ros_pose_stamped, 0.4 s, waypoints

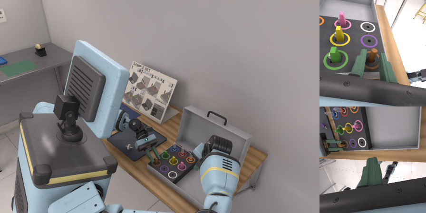R 505 -175 216, -2 45 -89, 28 -85 -44, 0. L 453 85 63, 5 -89 -46, -100 -5 0, 26. Base. Camera -18 -733 1022, 43 71 -56, 86 -52 0
right_pose: {position: {x: 0.5050, y: -0.1750, z: 0.2164}, orientation: {x: -0.962, y: -0.142, z: -0.026, w: 0.230}}
right_gripper: {position: 0.0000}
left_pose: {position: {x: 0.4531, y: 0.0852, z: 0.0632}, orientation: {x: 0.620, y: -0.588, z: 0.377, w: 0.357}}
left_gripper: {position: 0.0258}
base: {forward: 0.0000, left: 0.0000, turn_left: 0.000}

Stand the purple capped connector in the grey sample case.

right_pose: {position: {x: 0.5050, y: -0.1748, z: 0.2161}, orientation: {x: -0.962, y: -0.141, z: -0.026, w: 0.230}}
right_gripper: {position: 0.0002}
left_pose: {position: {x: 0.4529, y: 0.1004, z: 0.0789}, orientation: {x: 0.618, y: -0.592, z: 0.375, w: 0.357}}
base: {forward: -0.0002, left: 0.0000, turn_left: 0.000}
